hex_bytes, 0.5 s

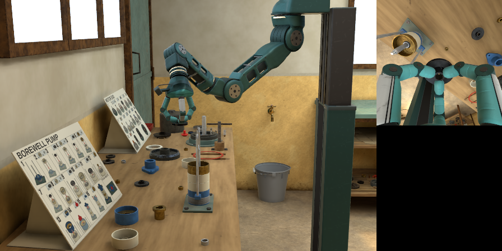R -34 308 1560, -1 100 0, -19 0 98, 16, tips 0 -17 135, 14 8 136, -14 8 136. Base. Camera 565, 0 20 98, 100 2 0

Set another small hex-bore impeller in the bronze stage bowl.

6643826BD7EB7F4597FCF800800800800800800800800800800800800
